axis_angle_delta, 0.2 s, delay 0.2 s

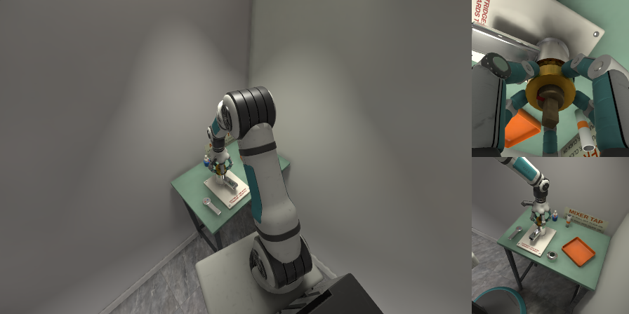R 585 -37 152, -1 0 -100, 99 -17 -1, 53, tips 0 -34 146, 32 -10 146, 20 28 146, -21 28 146, -33 -11 146. Base. Head -26 47. Camera 14 152 887, 61 -30 -74, -44 -90 0

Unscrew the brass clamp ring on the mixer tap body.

position: 0.1 0.0 0.0; rotation: 0.01 0.00 1.00 49.1; gripper: 3.9; thumb: 0.0 0.9 -0.3; index: -1.5 0.5 -0.6; middle: -0.8 -1.2 -0.5; ring: 0.9 -1.1 -0.5; little: 1.4 0.5 -0.6
base: 0.0 0.0 0.0
